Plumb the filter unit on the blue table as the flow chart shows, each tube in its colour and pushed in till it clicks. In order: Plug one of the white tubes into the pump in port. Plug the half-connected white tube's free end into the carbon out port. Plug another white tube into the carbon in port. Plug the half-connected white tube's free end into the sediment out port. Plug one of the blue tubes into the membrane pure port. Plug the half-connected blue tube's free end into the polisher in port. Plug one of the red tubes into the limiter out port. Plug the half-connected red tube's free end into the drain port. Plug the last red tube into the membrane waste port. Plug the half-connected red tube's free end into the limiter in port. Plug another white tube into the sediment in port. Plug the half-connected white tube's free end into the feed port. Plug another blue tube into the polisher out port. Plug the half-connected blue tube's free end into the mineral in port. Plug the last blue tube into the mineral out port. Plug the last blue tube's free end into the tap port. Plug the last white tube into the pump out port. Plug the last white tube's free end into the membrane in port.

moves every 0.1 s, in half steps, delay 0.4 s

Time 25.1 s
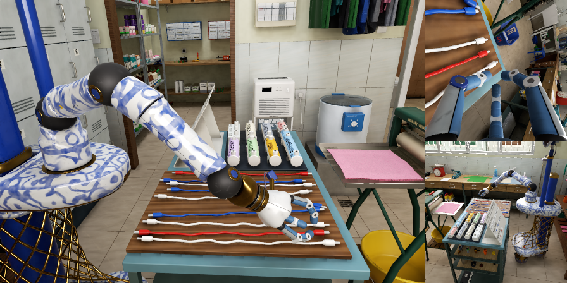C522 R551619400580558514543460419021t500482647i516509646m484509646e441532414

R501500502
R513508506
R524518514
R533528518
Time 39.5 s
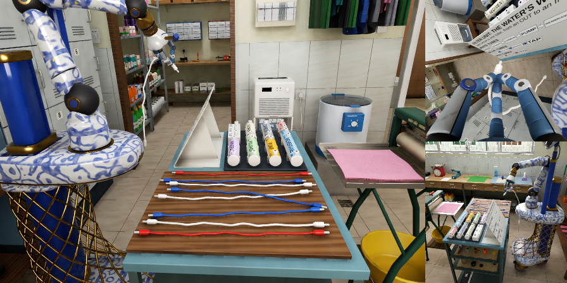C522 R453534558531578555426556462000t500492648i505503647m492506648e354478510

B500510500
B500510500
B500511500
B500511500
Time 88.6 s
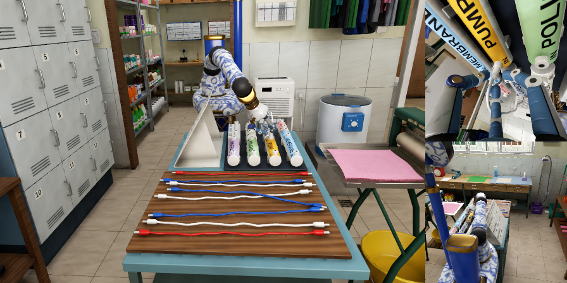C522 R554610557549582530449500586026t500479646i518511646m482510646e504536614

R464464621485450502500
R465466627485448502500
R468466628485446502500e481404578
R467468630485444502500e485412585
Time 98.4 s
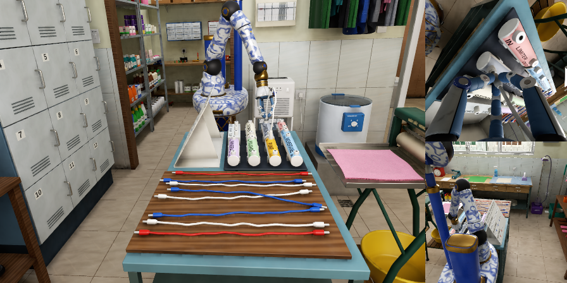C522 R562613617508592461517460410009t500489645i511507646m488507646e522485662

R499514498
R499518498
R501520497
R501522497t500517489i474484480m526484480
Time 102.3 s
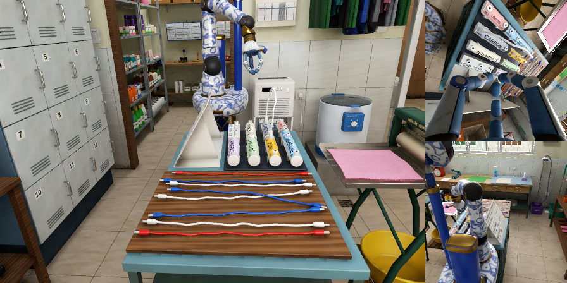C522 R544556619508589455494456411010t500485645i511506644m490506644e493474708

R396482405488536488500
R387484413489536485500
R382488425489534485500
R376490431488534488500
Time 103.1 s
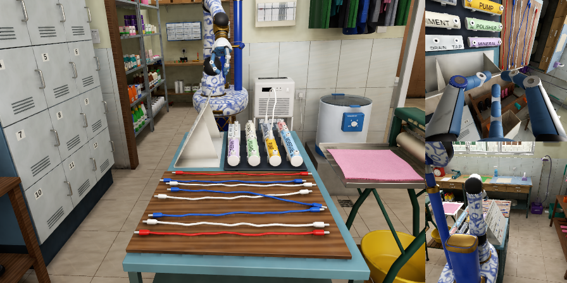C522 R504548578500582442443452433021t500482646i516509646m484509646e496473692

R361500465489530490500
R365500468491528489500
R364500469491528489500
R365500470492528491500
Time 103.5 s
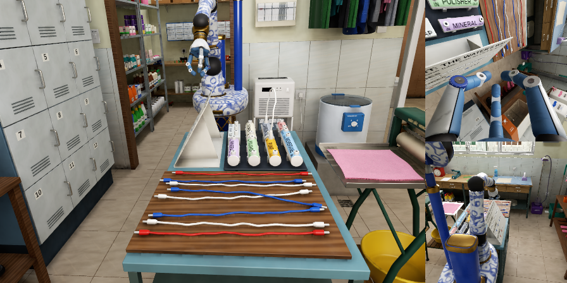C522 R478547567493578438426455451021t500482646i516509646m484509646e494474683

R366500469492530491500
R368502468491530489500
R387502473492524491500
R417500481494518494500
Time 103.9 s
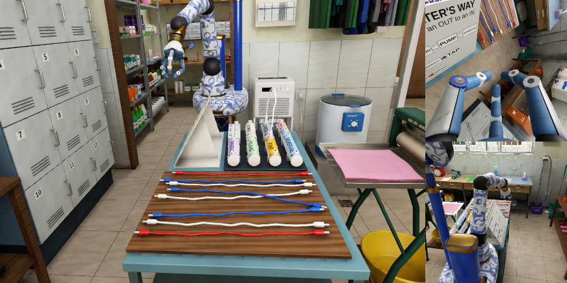C522 R449547560487576436414459470021t500482646i516509646m484509646e488477672

R452498489495510499500
hold
R497500499498502501500
hold
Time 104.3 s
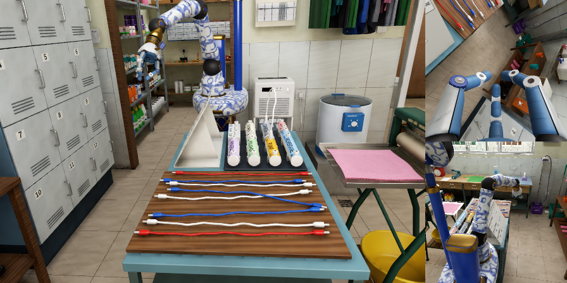C522 R422548555480574436407465489021t500481646i516509646m484509646e479482661

hold
hold
B499497500
B496491500
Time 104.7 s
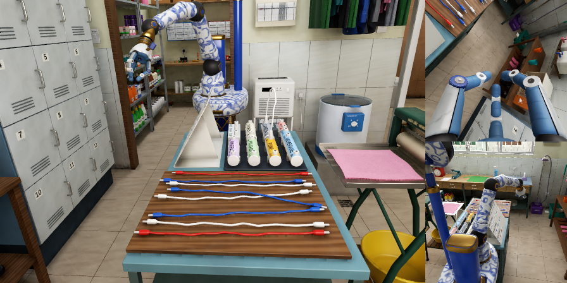C522 R416547553478573435406466494021t500481646i516509646m484509646e477484658

B492481500
B489473500
B487466501
B485462501
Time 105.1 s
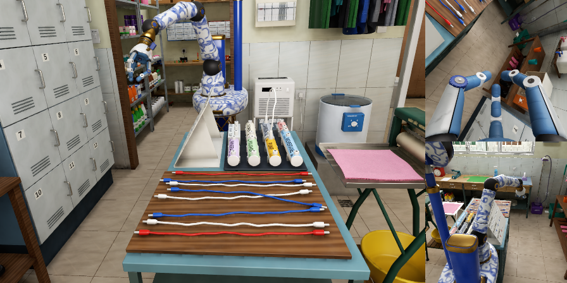C522 R416548553477573435406466494021t500481646i516509646m484509646e476484658

B484459501
B484459500
B485462500
B487468500
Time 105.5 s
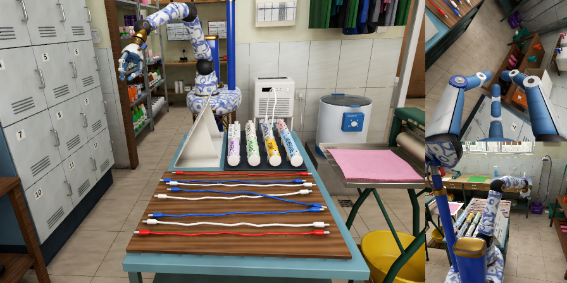C522 R404548559477573435406466494021t500481646i516509646m484509646e466484663

B490476500
B494485500
B497493501
B500496505
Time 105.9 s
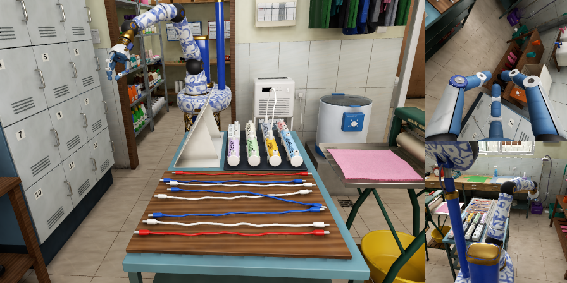C522 R388548567478573435406466494021t500482646i516509646m484509646e450484671

B500493511
B500489518
B500484526
B501480533
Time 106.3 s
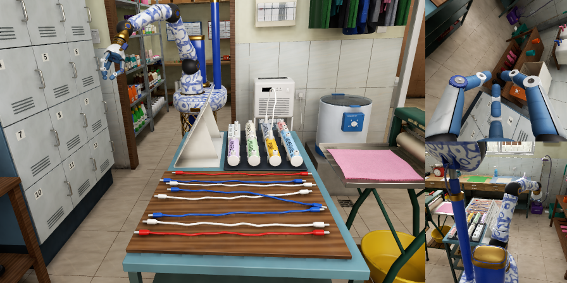C522 R383548570478573435406466494021t500482646i516509646m484509646e444484675

B501475540
B501471546
B502467553
B502464558
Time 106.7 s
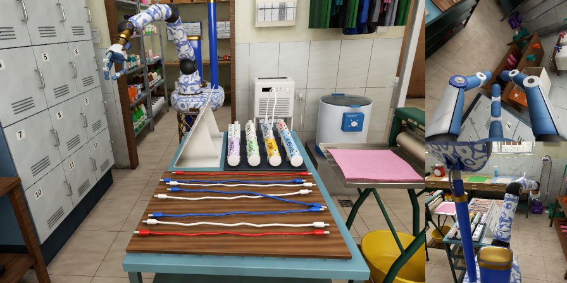C522 R388547565482573434407466488021t500481646i516509646m484509646e442484674

B502460563
B503456569
B503454573
B504451578
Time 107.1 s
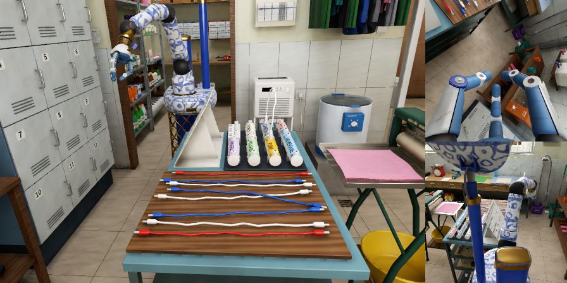C522 R397547558490573432409466477021t500482646i516509646m484509646e437484672

B504449581
B504448583
B504447585
B504446587
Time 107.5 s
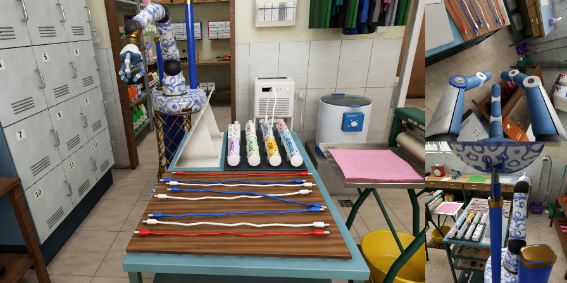C522 R416548547505573432416466458021t500481646i516509646m484509646e431484668

B504445587
B504444589
B504445586
B505445588
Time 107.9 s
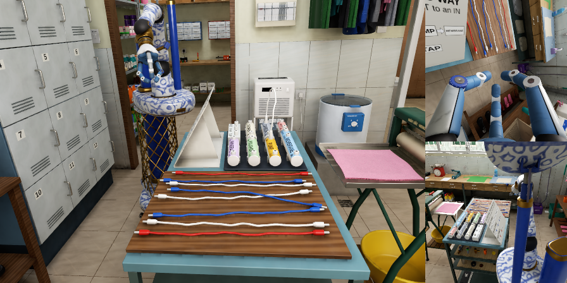C522 R439547540521573435429466439021t500481646i516509646m484509646e424484661

B505447584
B504448583
B503451578
B503452577
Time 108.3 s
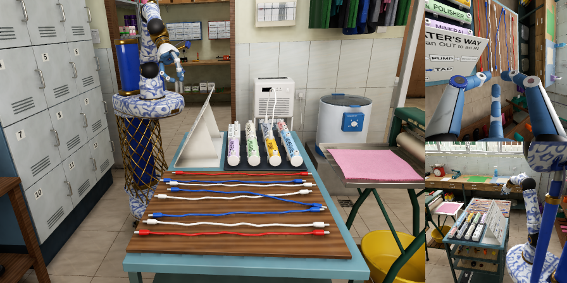C522 R462547539535573441444466424021t500481646i516509646m484509646e419484653

B503455571
B503457568
B502460564
B502464558
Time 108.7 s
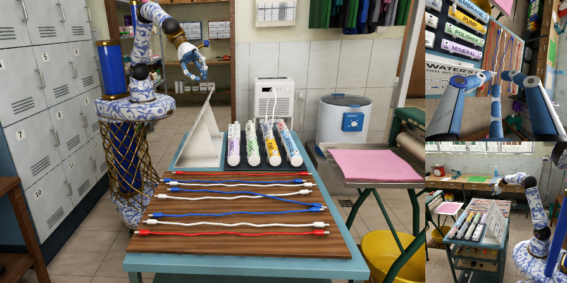C522 R487547544550573453467466412021t500482646i516509646m484509646e417484643

B502468551
B501471546
B500475538
B500479532
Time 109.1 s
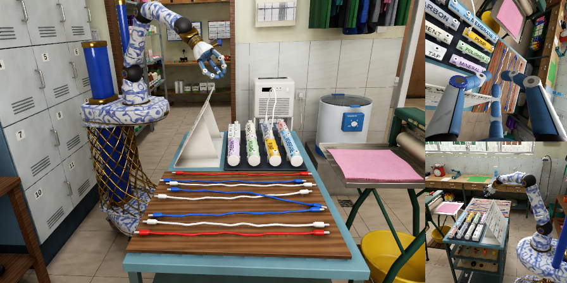C522 R505548552558573463484466407021t500481646i516509646m484509646e416484636

B501485525
B501489518
B500494510
B500497504
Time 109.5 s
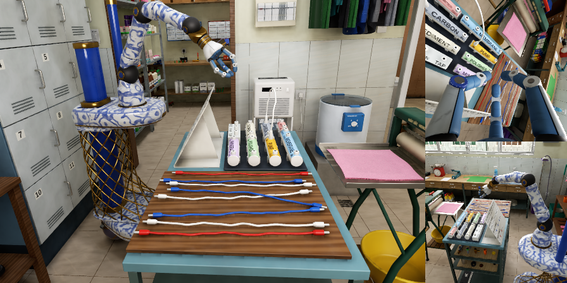C522 R515547559562573471496466406021t500481646i516509646m484509646e417484630

B500496500
B501490499
B501484500
B501479500
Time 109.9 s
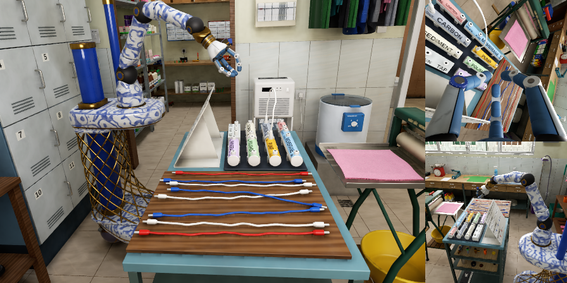C522 R519548562563573474500466406021t500481646i516509646m484509646e418484628

B502473500
B502467501
B503462501
B503458501
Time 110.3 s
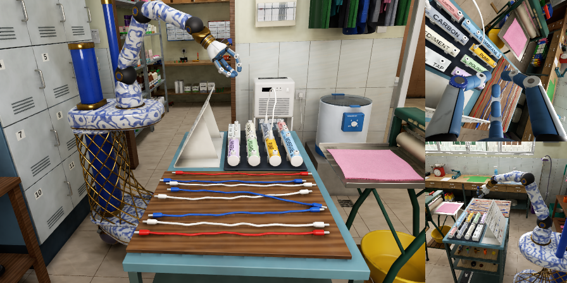C522 R519548557563573474500466406021t500481646i516509646m484509646e417484624

B503453501
B503449501
B504445501
B504443501
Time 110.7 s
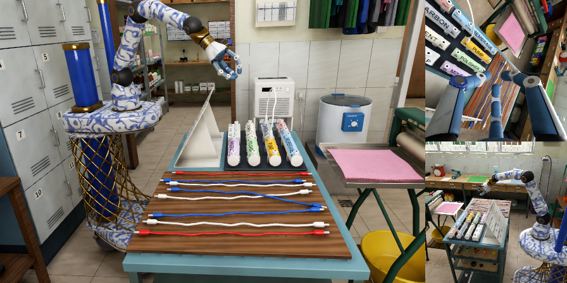C522 R518547543563573474500466406021t500482646i516509646m484509646e416484611

B504440501
B504438501
B504436501
B504437501
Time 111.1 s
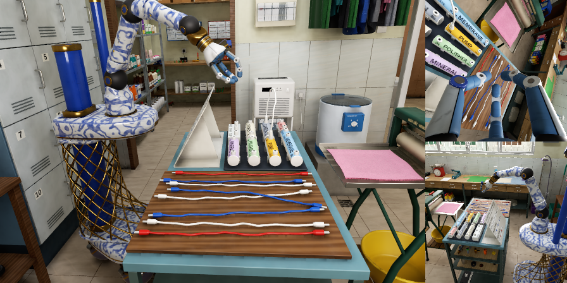C522 R516548524564573474501466406021t500482646i516509646m484509646e415484590

B505436501
B505436501
B504436501
B504438501
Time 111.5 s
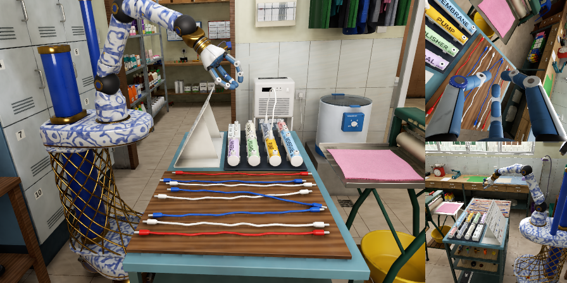C522 R515548496564573474501466406021t500481646i516509646m484509646e413484565

B504442501
B504443501
B503447501
B503450501
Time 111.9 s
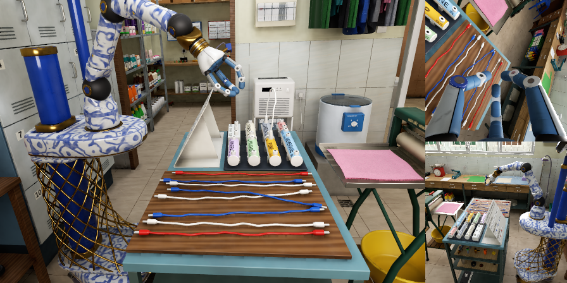C522 R513548469564573475501466406021t500482646i516509646m484509646e411484538

B503455501
B503459501
B503464501
B502469500
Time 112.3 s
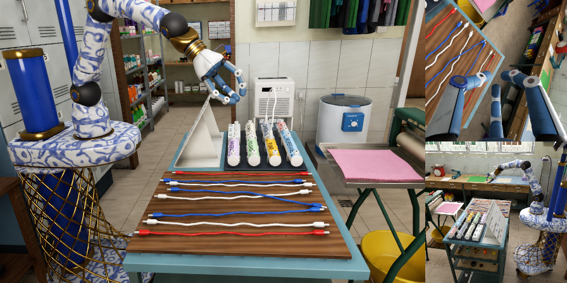C522 R512548447564573475502466406021t500481646i516509646m484509646e409484514

B502475500
B501480501
B501486501
B500493500
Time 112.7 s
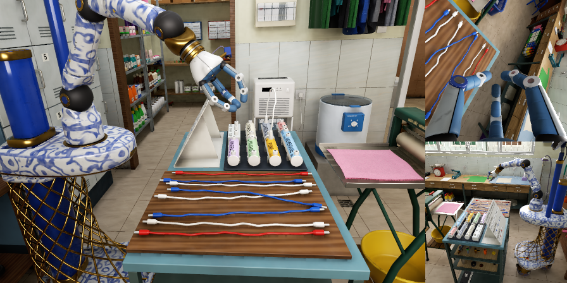C522 R511548431564573475502466406021t500481646i516509646m484509646e408484497

hold
hold
hold
hold
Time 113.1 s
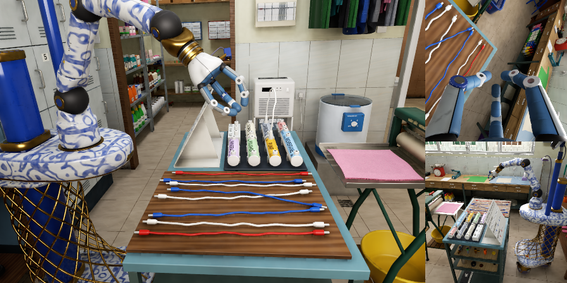C522 R510548423564573475502466406021t500482646i516509646m484509646e408484488

R513520502
R530542503
R553574504500498500500
R568598505500496500500
R575612505
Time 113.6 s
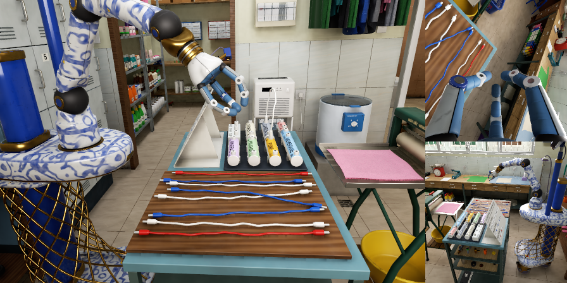C522 R510548423564573475502466406021t500481646i516509646m484509646e408484488

R577616506500498500500
R578616507499498498500
R578614507499496498500
R576616507
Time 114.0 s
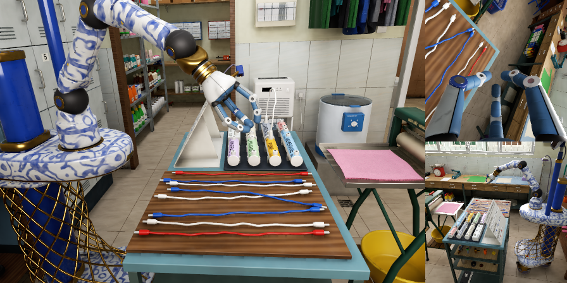C522 R520561424564573476504466406021t500482646i516509646m484509646e417491484

R573614506500498496500
R562610503497498490500
R548604500494498485500
R532598495493500481500
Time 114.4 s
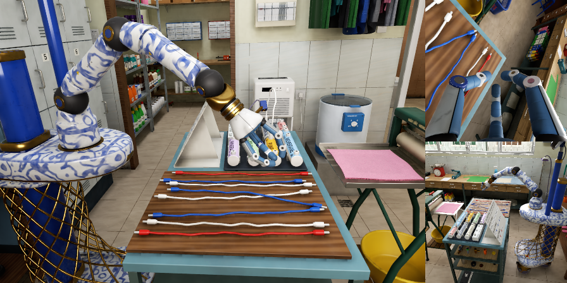C522 R537586425564574477506466406021t500481646i516509646m484509646e433508479

R520592495494500478500
R512570493495500480500
R508544493495500484500
R503522498
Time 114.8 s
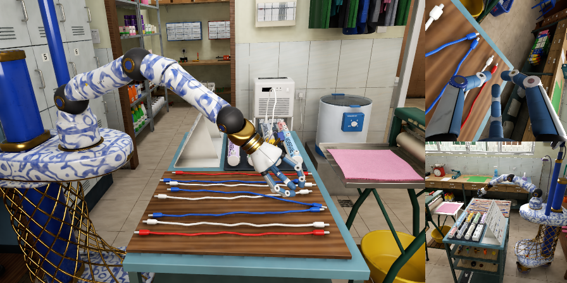C522 R550609426567570477506464407021t500481646i516509646m484509646e443529474

hold
hold
R511506496499500498500
R523514489
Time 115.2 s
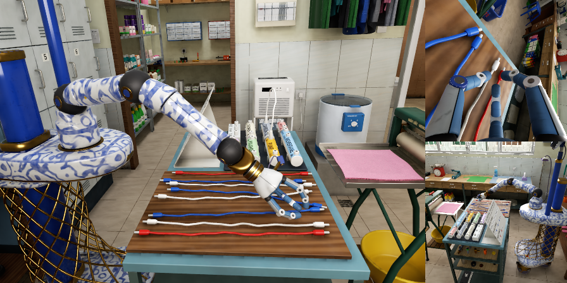C522 R553624425576560474501460408021t500481646i516509646m484509646e441542464

R530520487
R528520488
R519518493499500498500
R511516498
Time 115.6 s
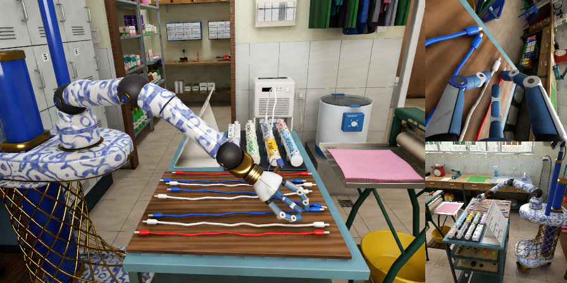C522 R554625425577559474500460409021t500481646i516509646m484509646e441544463

R506514499
R505510501t500502500i498499500m502499500
Rt500505500i496498500m504498500
R500504500
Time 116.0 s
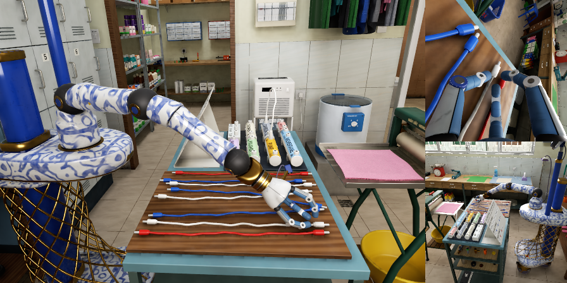C522 R560629422577559474500460409021t500481646i516509646m484509646e445555467

R499504498t500504500i496497500m504498500
R497504499t500504500i496497500m504497500
Rt500504500i496497500m504497500
R498504501t500504501i495498500m504497500
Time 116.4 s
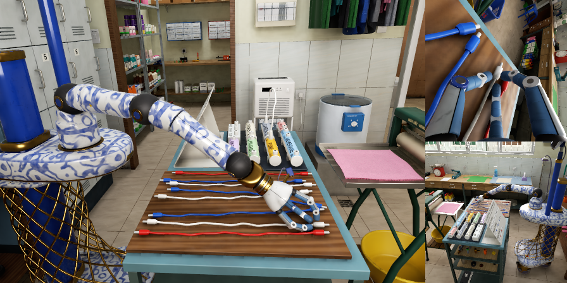C522 R561631423577558474500459409017t500484646i515509647m485509647e446559468

Rt500504500i495498500m505497500
Rt500505500i497499500m505496499
Rt500506499i500499499m502498499
Rt500503499i498498498m503497498
